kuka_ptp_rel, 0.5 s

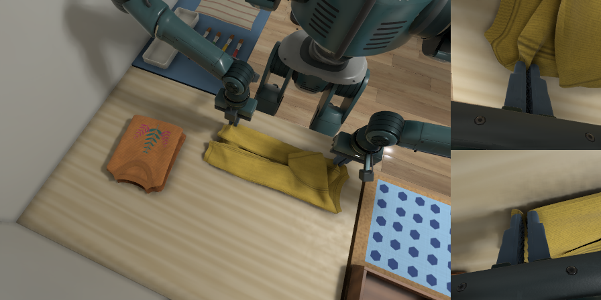R joints 93 54 -122 136 -112 68 -94, 282 -195 47, 0 0 -100, 1 100 0, 6. L joints 91 41 -120 134 -110 69 -84, 284 145 45, 0 1 -100, 1 -100 -1, 3. Torso joints 399. Base. Camera 628 -90 684, -35 -13 -93, -39 92 1

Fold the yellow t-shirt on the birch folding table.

R: PTP_REL {A1 -0.23, A2 -0.74, A3 -2.27, A4 -0.01, A5 -2.17, A6 -1.52, A7 1.02}
R: GRIP(6.9)
L: PTP_REL {A1 -1.42, A2 -0.20, A3 -0.86, A4 -0.26, A5 -1.59, A6 -0.47, A7 0.54}
L: GRIP(0.0)
SET_torso({t1 -1.6})
